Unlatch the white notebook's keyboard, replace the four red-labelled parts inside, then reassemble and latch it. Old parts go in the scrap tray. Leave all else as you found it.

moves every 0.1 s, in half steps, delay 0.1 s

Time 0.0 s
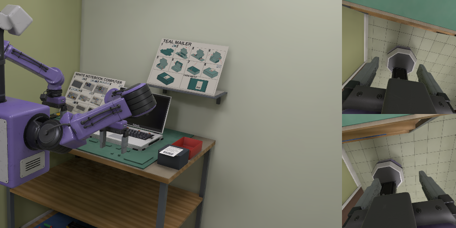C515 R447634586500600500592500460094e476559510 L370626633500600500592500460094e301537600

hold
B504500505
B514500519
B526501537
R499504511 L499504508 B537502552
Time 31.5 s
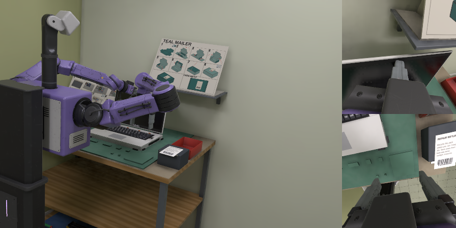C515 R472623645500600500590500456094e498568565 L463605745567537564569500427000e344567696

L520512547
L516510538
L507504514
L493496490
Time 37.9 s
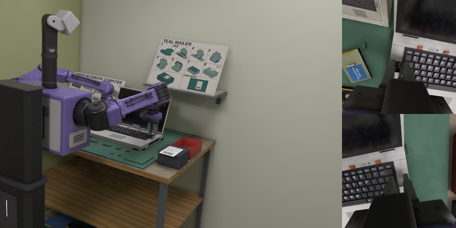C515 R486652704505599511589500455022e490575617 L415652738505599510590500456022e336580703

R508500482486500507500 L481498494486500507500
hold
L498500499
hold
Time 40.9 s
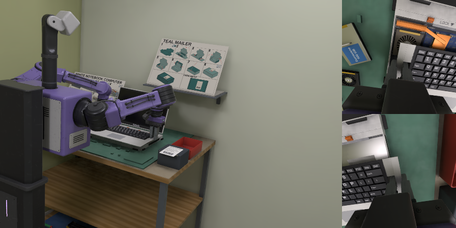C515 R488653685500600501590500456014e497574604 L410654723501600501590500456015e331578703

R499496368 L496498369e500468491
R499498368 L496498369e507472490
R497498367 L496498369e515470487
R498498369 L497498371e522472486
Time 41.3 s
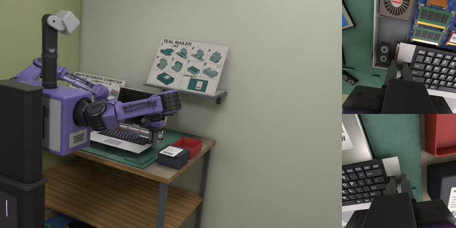C515 R487653659501600501590500456014e503579575 L410653697500600501590500457015e331571701

R496502378 L497502380e529476485
R499522411492500503500 L496520412494500504500
R497540448489500506500 L496540450489500506500
R499544482489500506500 L498544481
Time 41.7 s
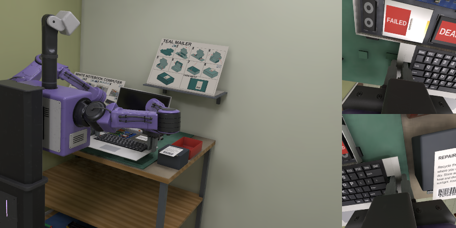C515 R487653641500600500590500456014e502590559 L410654679499600500590501456015e335568699

R500534496492500503510 L499538497493500501510
R500518500497500501508 L500520500498500499508
R499508497 L499508497500500500500
hold
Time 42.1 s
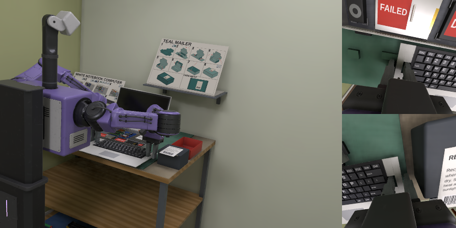C515 R487660639498600495590500456022e502590560 L410661676498600495590500456023e337571700

hold
hold
hold
hold
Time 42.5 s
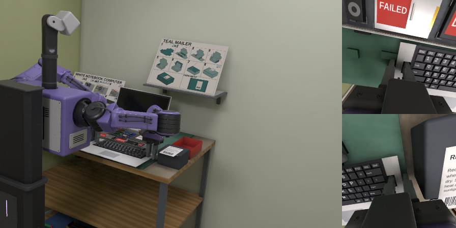C515 R487660638498600495590500456022e502590560 L410661676497600495590500456022e337571700

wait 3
R500478500 L500484500
R494458504 L497468501e487488499
R474448523 L481448509e465478499
R448454547500500500494 L456444519e440476501
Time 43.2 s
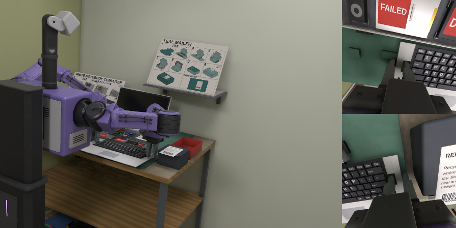C515 R487656639498600495590500456022e502588560 L409658676497600496590501456023e335569700

R426470572501500498500e504422598 L430452534e413478502
R411486585e494424618 L409468544e394490502
R402496589e486434628 L399478548e384500498
R401500591504500502500e474444629 L397482548e381506492
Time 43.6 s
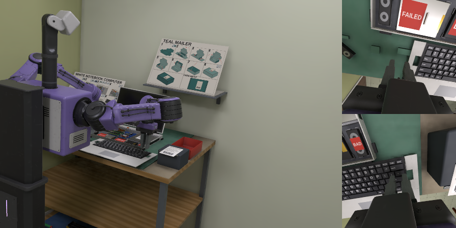C515 R476651649499600495590499456016e502578574 L399650681498600496590500456023e323567700

R399500590504500500500e466454627 L395482547e382510484
R402500589e457466623 L400482545e387516477
R401500591e450474620 L417486537
R401500591504500502500e443484615 L439490527
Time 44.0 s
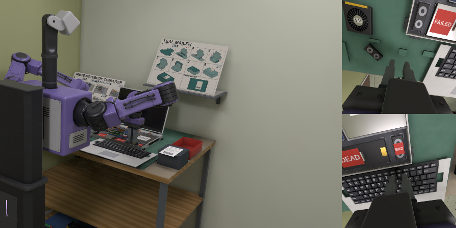C515 R459651665500600496590498456016e497568597 L381647690498600496590500456023e302569698

R401500591e438490608 L467496516
R404500590504500500500e431496603 L486498507
R403500592504500500500e426502596
R403500592504500500500e422510590
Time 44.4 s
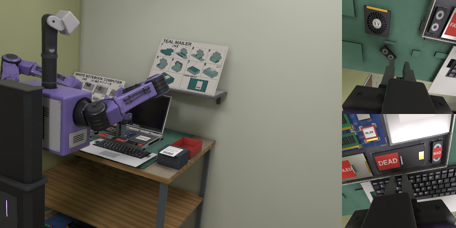C515 R442651681500600497590499456016e486566618 L373645693498600495590500456023e293571695

R406504587e421518583
R415510580504500500500
R443526553 L500500500
R472538529
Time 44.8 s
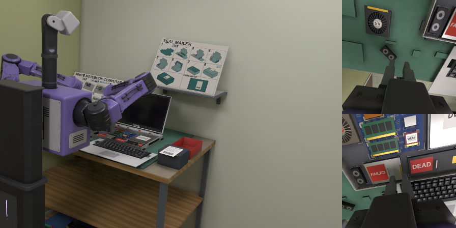C515 R423652698501600498590499456016e468569636 L373645694497600496590501456023e293570695

R494540508
R499532502
R500518500
R500508500
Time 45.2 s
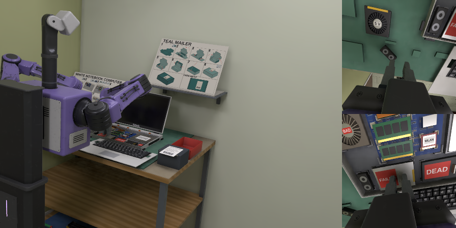C515 R421658700500600499590499456016e467572637 L373645694497600496590501456023e293570695

hold
R500500500500500500484
hold
R500502500
